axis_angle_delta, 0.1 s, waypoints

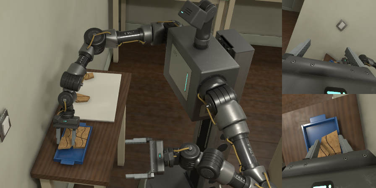R 657 -13 54, 18 42 -89, 92 -40 0, 58. L 478 386 336, 96 -28 -7, -22 -88 43, 110. Camera 734 1175 1325, -26 -72 -64, -95 31 4

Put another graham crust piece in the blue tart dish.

right position: 0.0 0.0 -0.5; gripper: 5.6
left position: 0.0 -0.1 0.0
